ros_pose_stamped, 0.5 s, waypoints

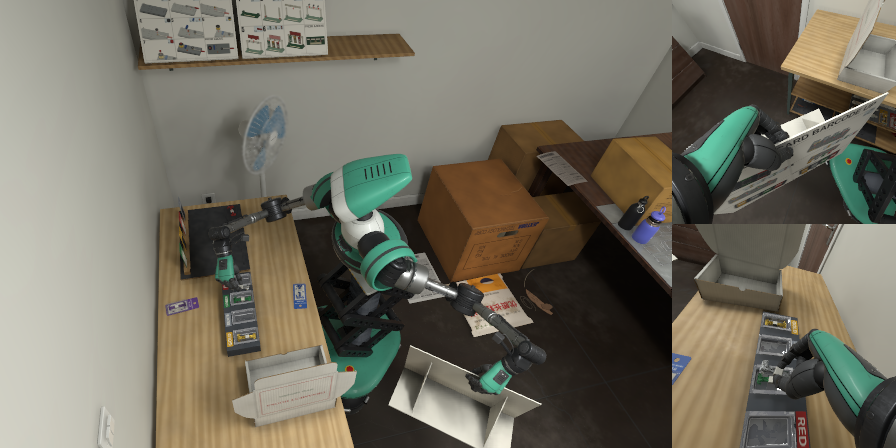R 514 -87 126, -31 18 -93, 53 85 -2, 3, tips 15 33 124, 17 57 125, 6 45 63, -11 43 56, -22 42 51. L -16 624 228, 3 -55 -83, -83 -47 28, 0, tips 15 -40 124, 21 -52 126, 4 -52 125, -13 -50 121, -26 -48 109. Base. Camera 752 961 1553, -37 -60 -71, -88 46 7
right_pose: {position: {x: 0.5144, y: -0.0871, z: 0.1259}, orientation: {x: -0.272, y: -0.945, z: -0.042, w: 0.178}}
right_gripper: {position: 0.0029}
right_thumb: {thumb_x: 0.0154, thumb_y: 0.0331, thumb_z: 0.1243}
right_index: {index_x: 0.0168, index_y: 0.0574, index_z: 0.1254}
right_middle: {middle_x: 0.0065, middle_y: 0.0447, middle_z: 0.0630}
right_ring: {ring_x: -0.0105, ring_y: 0.0431, ring_z: 0.0557}
right_little: {little_x: -0.0222, little_y: 0.0421, little_z: 0.0510}
left_pose: {position: {x: -0.0158, y: 0.6244, z: 0.2278}, orientation: {x: 0.845, y: -0.449, z: 0.152, w: 0.248}}
left_gripper: {position: 0.0000}
left_thumb: {thumb_x: 0.0150, thumb_y: -0.0396, thumb_z: 0.1242}
left_index: {index_x: 0.0207, index_y: -0.0522, index_z: 0.1257}
left_middle: {middle_x: 0.0039, middle_y: -0.0522, middle_z: 0.1249}
left_ring: {ring_x: -0.0125, ring_y: -0.0497, ring_z: 0.1214}
left_little: {little_x: -0.0261, little_y: -0.0476, little_z: 0.1087}
base: {forward: 0.0000, left: 0.0000, turn_left: 0.000}

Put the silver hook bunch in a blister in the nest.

right_pose: {position: {x: 0.5360, y: 0.0012, z: 0.1085}, orientation: {x: -0.116, y: -0.976, z: -0.019, w: 0.183}}
right_gripper: {position: 0.0002}
right_thumb: {thumb_x: 0.0171, thumb_y: 0.0423, thumb_z: 0.1221}
right_index: {index_x: 0.0179, index_y: 0.0483, index_z: 0.1224}
right_middle: {middle_x: 0.0065, middle_y: 0.0447, middle_z: 0.0628}
right_ring: {ring_x: -0.0103, ring_y: 0.0426, ring_z: 0.0558}
right_little: {little_x: -0.0215, little_y: 0.0413, little_z: 0.0511}
left_pose: {position: {x: -0.0158, y: 0.6245, z: 0.2285}, orientation: {x: 0.845, y: -0.449, z: 0.152, w: 0.249}}
left_thumb: {thumb_x: 0.0187, thumb_y: -0.0665, thumb_z: 0.1120}
left_index: {index_x: 0.0193, index_y: -0.0322, index_z: 0.1160}
left_middle: {middle_x: 0.0044, middle_y: -0.0493, middle_z: 0.1241}
left_ring: {ring_x: -0.0117, ring_y: -0.0466, ring_z: 0.1197}
left_little: {little_x: -0.0270, little_y: -0.0476, little_z: 0.1086}
